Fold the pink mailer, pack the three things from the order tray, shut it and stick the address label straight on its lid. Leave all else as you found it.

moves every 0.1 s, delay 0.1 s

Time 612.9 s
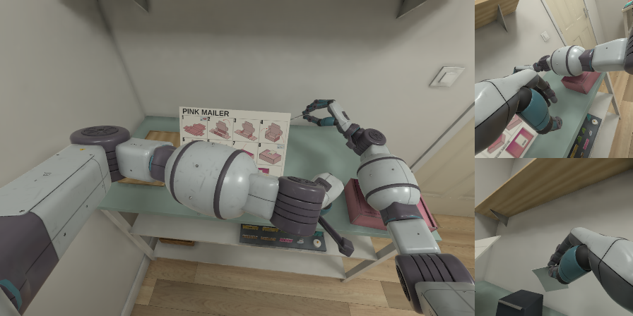C547 R570624426424541550496420560000t521549652i530564654m506569654e606629274 L554627319514598515435521427037t522471653i530413654m506413654e420586331 E506547

B500461500
B500462500
B500464500
B500466500
B500468500
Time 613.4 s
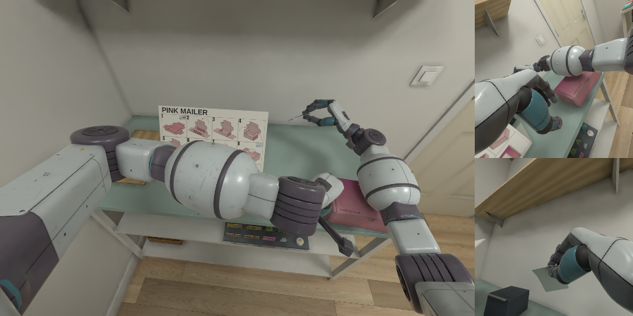C547 R570624426424541550496420560000t521549652i530564654m506569654e606629274 L554627319514598515435521427037t522471653i530413654m506413654e419586331 E506547

B500471500
B500474500
B500478500
B500483500
B500487500
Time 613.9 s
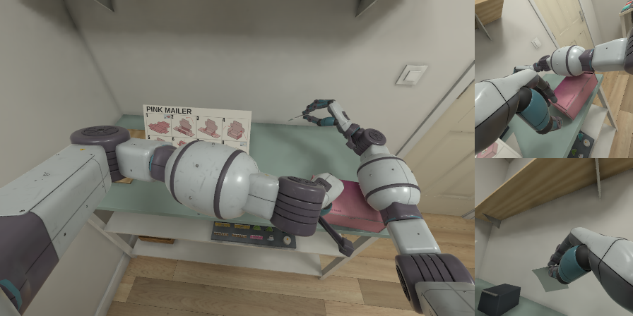C547 R570624426424541550496420560000t521549652i530564654m506569654e605629274 L554627319514598515435521427037t522471653i530413654m506413654e419586331 E506547

Rt502507498i499493497 B500492500
B500496500
hold
hold
hold
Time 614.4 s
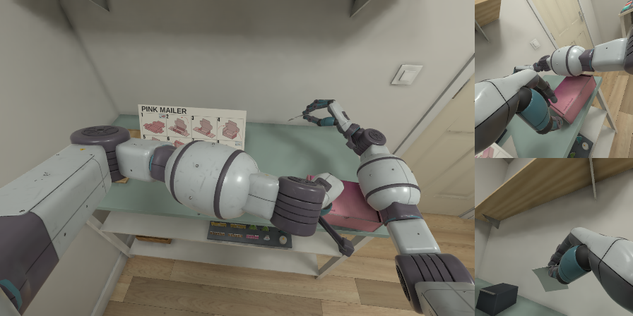C547 R570624426424541550496420560000t521549653i529564654m506569654e606629274 L554627319514598515435521427037t522471653i530413654m506413654e419586331 E506547

hold
hold
R509499476500502501500
R516498452501505503500
R522498437501506504500e523523430
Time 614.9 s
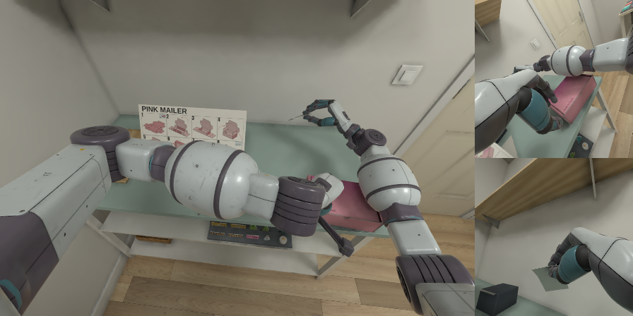C547 R571623423424541550497420560000t521549653i529564654m506569654e607630270 L554627319514598515435521427037t522471653i530413654m506413654e420586331 E506547

R521495437501506504500t503509497i500491497
R521496439501505504500t503511497m500497499
R519500440501505504500i500490496m500497498e509514434
R520501440501506505500e503513433
R520501439502507505500e495513432
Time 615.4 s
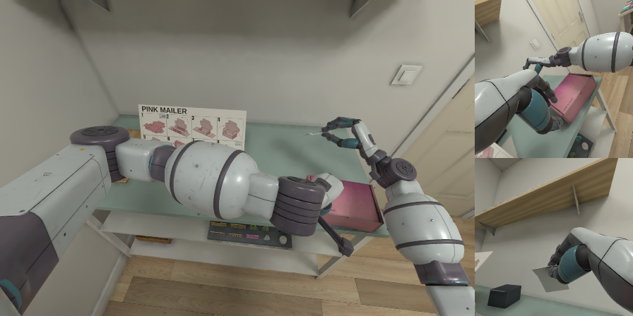C547 R582622392428536559508420559000t522549653i530564654m506568654e617639236 L554627319514598515435521427037t522471653i530413654m506413654e419586331 E506547

R520504438502508506500e485515431
R519507438502509506500e476516432
R519508439501510507500e468515433
R519507440502511507500e461513435
R519507439502511507500
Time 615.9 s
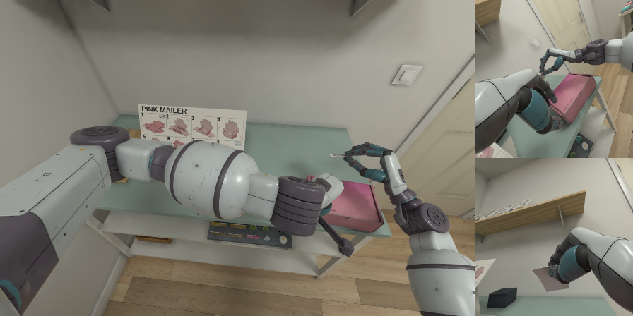C547 R593623361435528571525420555000t522549653i530564654m506568654e610646200 L554627319514598515435521427037t522471653i530413654m506413654e419586331 E506547

R518511442502510506500 L501501503500501500500
R511519460501506504500 L508504519497508502500
R503530480e468508486 L514508538494516504500e490475507
R499533490e476507495 L518509549492521504500e493466510
R498532490e479505495 L519509552491522503500e500465511
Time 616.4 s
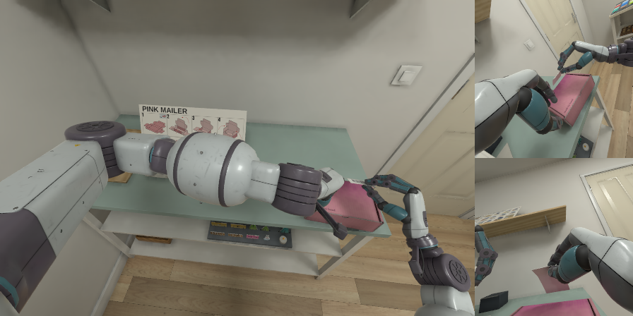C547 R601631339444522580538422549000t522549653i530564654m506568654e590651179 L557629326512599510426516434037t522471653i530413654m506413654e418582333 E506547

R497526487t502510497i500491496m500498499e482504494 L519508550491522503500
R497523486t502507498i500493497m499499500e484502494 L519506548491521503500
R498521488e486502495 L520506548492520502500e527479509
R499518491e489501496 L519506547492519502500
R499513495e494501497 L513505531494513501500
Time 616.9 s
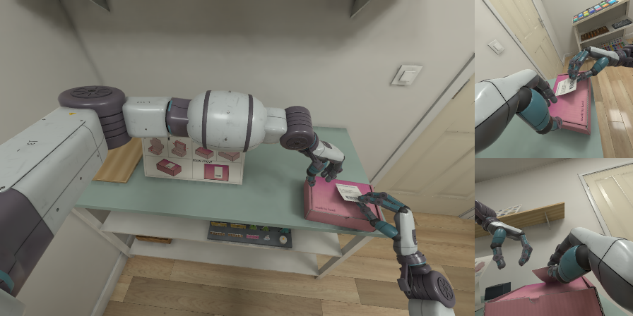C547 R599644333444522580539422548000t522549653i531564654m505569654e580653175 L566633350505600492406502465037t522471653i530413654m506413654e425565339 E506547

L506500513
R499500499
hold
hold
hold
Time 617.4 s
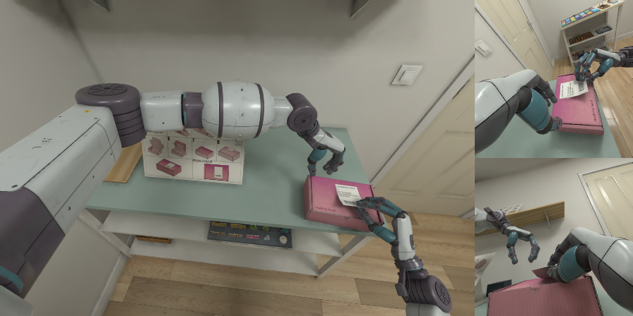C547 R599648331444522580539422549000t522549653i531564654m505569654e578653175 L569634358503599486403500476037t522471653i530413654m506413654e431565340 E506547

L501502501
L500502501
hold
hold
hold
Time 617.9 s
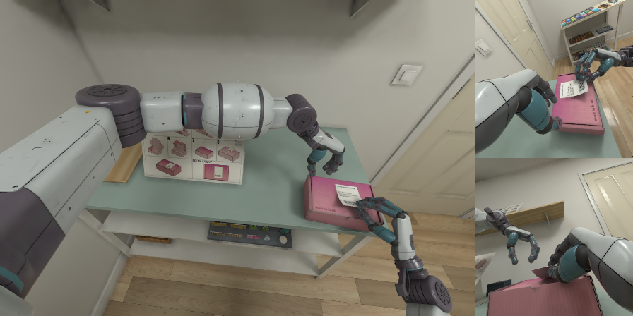C547 R599648331444522580539422549000t522549653i531564654m505569654e578653174 L569635358503599486403500476037t522471653i530413654m506413654e431565339 E506547

hold
R499500501500502500500
R497500502500505500500
hold
hold
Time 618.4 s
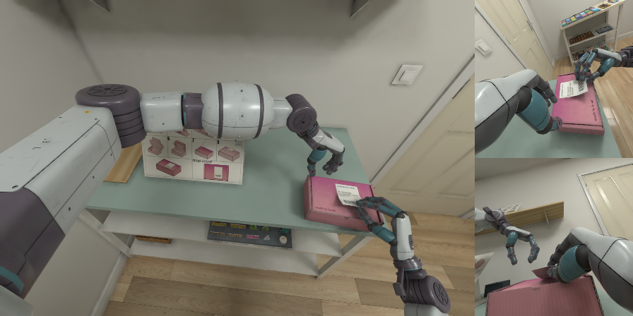C547 R598648332446522581540422548000t522549653i531564654m505569654e575654174 L569635358503599486403500476037t522471653i530413654m506413654e431565339 E506547

hold
hold
L517504496503507500500
L532509491505515500500
L542513488506518500500
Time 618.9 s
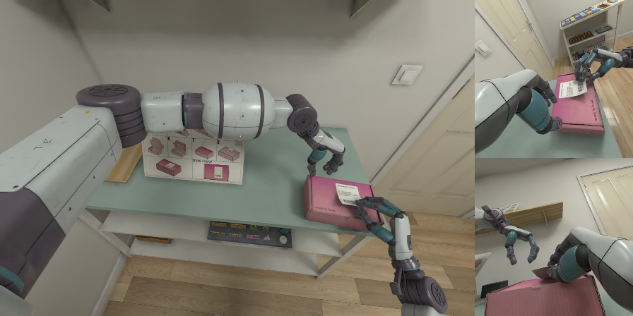C547 R598648332447522582541422547000t522549653i531564654m505569654e575654174 L571635358503599488402500479037t522471653i530413654m506413654e434566339 E506547

L542512489506518500500e546509498
R500500501 L541511489506518500500e547507497
L538512489506518500500e545509495
L529518491504514500500e535513493
L519520494503508500500
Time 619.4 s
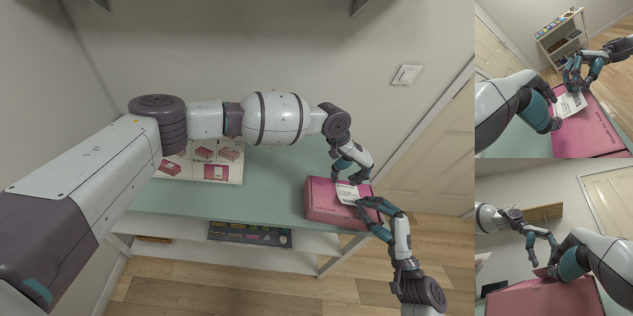C547 R598648332447522582541422547000t522549653i531564654m505569654e574654174 L592642352500600497401500512037t522471653i530413654m506413654e457571338 E506547

R500500500 L509519497502504500500
L502517498
L499513500
L499511500
hold
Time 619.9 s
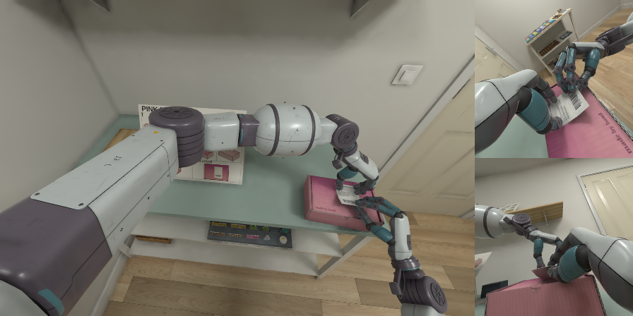C547 R598648332447522582541422547000t522549653i530564654m505569654e574654174 L597650351500600500402500521037t522471653i530414654m506413654e464577336 E506547

L500508500
Rt501508498i499491497m501498499
Rt501507498i499492497
Lt500496499i500501500m500501500
R501500501 Lt500492499i500503500m500502500
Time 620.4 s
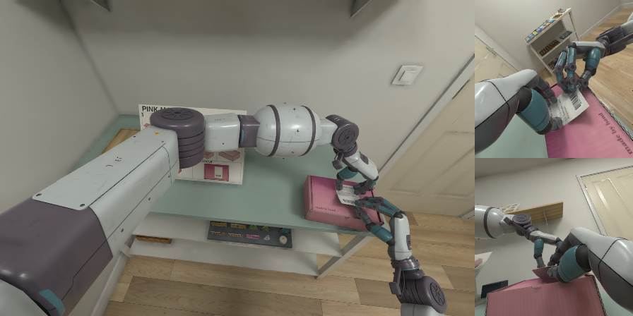C547 R598648332447522582541422547000t522549653i530563654m506569654e574654175 L597651351499600500402499521037t521471653i530414654m506413654e465577336 E506547

R501499501t501504499i500496499m500499500
R501498501t500501500i501500500m499500500
R501497501t500499500i500501500m500501500 L499508500m500501500
R501497501 Lt500498500
R500496500t500499500i499501500m500502500 Lt500499500i500501500m500499500
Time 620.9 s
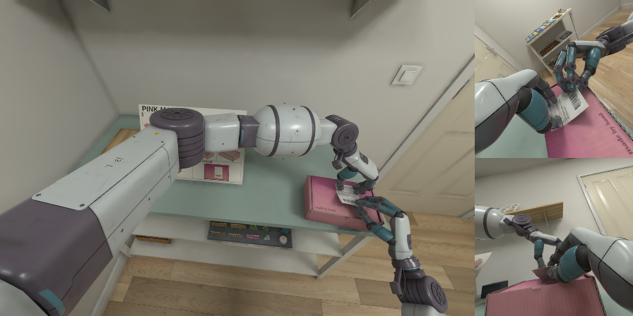C547 R598647332447522582541422547000t521548653i531564655m505569654e575654174 L597651351500600500402500521032t522467653i530415654m506415654e465577336 E506547

R500496500t501499500i500502500m500502500 Lt500501500
R501497499t502495500i500505500m500505500 Li501500500
R501498497t502491499i500512500m500508500 Lt500502500i500499500
R500498495t503491499m500506500
R500498494t503493499m500503500 L499508500t500502501m500499501
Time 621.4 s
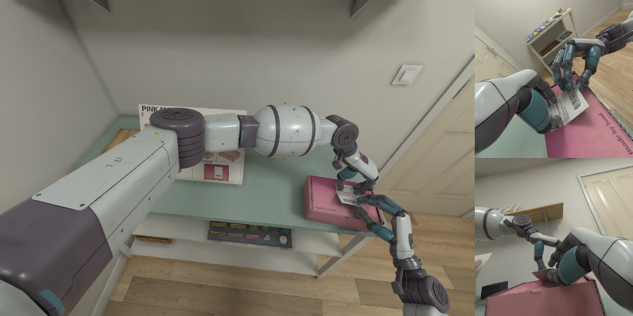C547 R598646332447522582541422547011t519541653i530570654m506575654e575653174 L597651351500600500402500521032t522467652i530415654m506414654e464577336 E506547

R500498495t504497499
Rt505500499 Lt499501501
Rt505502500
Rt506503500 Lt498502500
hold
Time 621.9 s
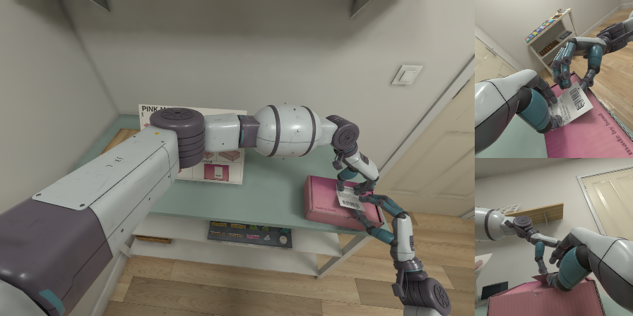C547 R598645331447522582541422547023t520534652i530577654m506578654e574653173 L597651350500600500402500521032t523467653i530415654m506414654e465577336 E506547

R501499498t505503500
R500500497t505503500 Lt498502501
R500500496
R500500495t504503500
R501499496t504503501
